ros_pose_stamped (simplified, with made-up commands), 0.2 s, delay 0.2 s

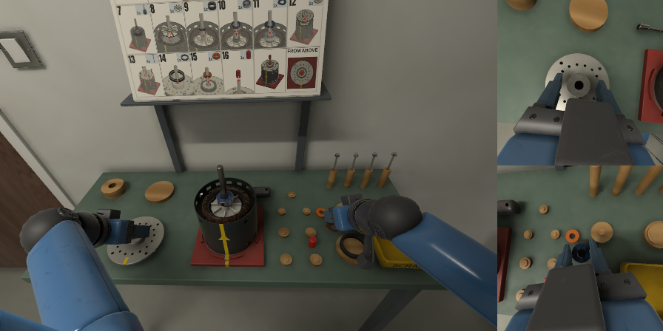R 476 -81 824, 64 6 -76, 9 -100 0, 35. L 468 445 828, 57 -7 -82, -12 -99 0, 66. Base. Camera 105 140 1314, 77 -1 -64, -5 -100 -5
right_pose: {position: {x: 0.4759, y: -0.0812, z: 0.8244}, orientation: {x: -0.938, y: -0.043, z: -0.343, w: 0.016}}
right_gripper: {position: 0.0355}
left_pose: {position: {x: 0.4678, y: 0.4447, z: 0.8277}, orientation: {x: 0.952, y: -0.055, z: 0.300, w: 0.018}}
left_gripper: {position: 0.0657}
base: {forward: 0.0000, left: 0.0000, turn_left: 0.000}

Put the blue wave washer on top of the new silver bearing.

right_pose: {position: {x: 0.4755, y: -0.0811, z: 0.8495}, orientation: {x: -0.938, y: -0.044, z: -0.343, w: 0.016}}
right_gripper: {position: 0.0002}
left_pose: {position: {x: 0.4677, y: 0.4448, z: 0.8277}, orientation: {x: 0.952, y: -0.055, z: 0.300, w: 0.018}}
base: {forward: 0.0002, left: 0.0002, turn_left: 0.000}
